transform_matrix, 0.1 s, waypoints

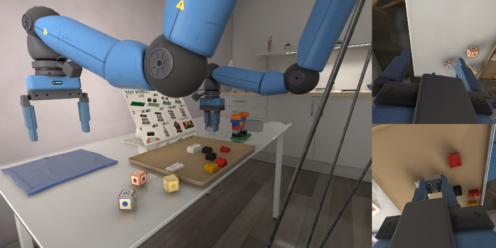R 503 -176 102, 0 1 -100, -100 -6 0, 30. L 509 372 183, 0 0 -100, 0 -100 0, 94. Base. Camera -17 484 276, 70 -69 -19, -70 -71 -3
right matrix: 0.055 -0.998 0.002 0.503 -0.998 -0.055 0.005 -0.176 -0.005 -0.002 -1.000 0.102; gripper: 0.030
left matrix: 1.000 0.000 0.000 0.509 0.000 -1.000 0.000 0.372 0.000 0.000 -1.000 0.183; gripper: 0.094
base: 0.000 0.000 0.000

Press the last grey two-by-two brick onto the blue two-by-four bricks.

right matrix: 0.024 -1.000 -0.002 0.517 -1.000 -0.024 -0.003 -0.268 0.003 0.002 -1.000 0.134; gripper: 0.001
